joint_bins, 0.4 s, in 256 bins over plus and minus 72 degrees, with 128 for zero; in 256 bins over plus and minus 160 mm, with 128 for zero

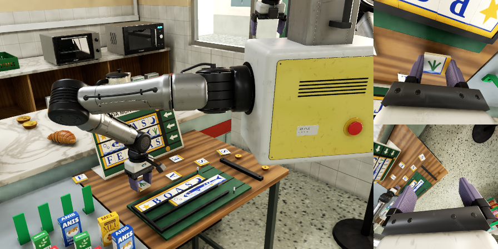R joints 113 23 -80 93 101 -104 72, 507 -60 544, 21 0 -98, 0 -100 0, 94. L joints 75 83 -121 117 64 -52 -97, 301 452 42, -1 0 -100, -64 77 1, 49. Torso joints 424. Base. Camera -724 388 697, 92 -10 -39, -12 -99 -2

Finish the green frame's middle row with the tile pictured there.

128 128 128 128 128 128 128 255 112 118 149 139 121 115 210 107 128 128 128 128
